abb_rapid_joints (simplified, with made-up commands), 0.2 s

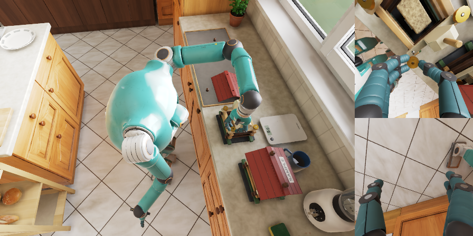R joints 34 1 143 67 164 53 -35, 3 -435 414, 1 0 -100, 0 100 0, 126, tips 0 -75 146, 12 74 147, -12 74 147. L joints 114 35 -73 92 -74 93 57, 424 -28 1055, -2 -1 -100, 91 -42 -1, 16, tips 0 17 145, 12 -17 147, -12 -16 146. Torso joints 465. Base. Camera 234 -480 1866, -9 49 -86, 98 18 0
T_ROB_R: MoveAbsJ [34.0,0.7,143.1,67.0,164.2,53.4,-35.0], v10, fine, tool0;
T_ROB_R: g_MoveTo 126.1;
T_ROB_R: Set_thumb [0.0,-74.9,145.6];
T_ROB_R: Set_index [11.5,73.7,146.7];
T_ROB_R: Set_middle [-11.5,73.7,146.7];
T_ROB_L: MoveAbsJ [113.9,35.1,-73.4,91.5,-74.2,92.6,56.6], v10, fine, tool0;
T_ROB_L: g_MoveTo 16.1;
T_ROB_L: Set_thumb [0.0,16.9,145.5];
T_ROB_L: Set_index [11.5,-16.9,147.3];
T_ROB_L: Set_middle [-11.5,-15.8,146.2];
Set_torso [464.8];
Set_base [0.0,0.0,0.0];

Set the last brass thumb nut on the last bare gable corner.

T_ROB_R: Set_index [11.5,73.6,146.8];
T_ROB_R: Set_middle [-11.5,73.6,146.8];
T_ROB_L: MoveAbsJ [113.1,35.9,-73.9,92.6,-75.1,92.1,56.5], v50, fine, tool0;
T_ROB_L: g_MoveTo 1.5;
T_ROB_L: Set_thumb [0.0,5.1,140.7];
T_ROB_L: Set_index [11.5,-6.0,143.3];
T_ROB_L: Set_middle [-11.5,-7.9,143.3];
Set_base [-0.1,-0.1,0.0];
